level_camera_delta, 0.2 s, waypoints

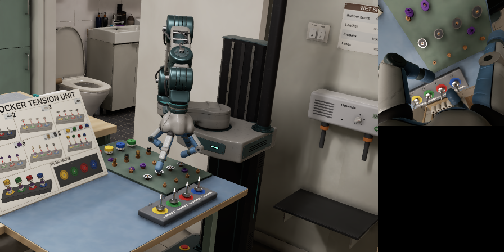R 7 617 1562, 0 100 0, 93 0 -36, 38, tips 0 -28 127, 124 0 138, 0 28 128, -124 0 138. Base. Camera 722, 3 31 95, 100 -9 0

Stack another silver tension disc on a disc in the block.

R455508523501499501501t500500500i501500500m500501500r500500500 B500500500
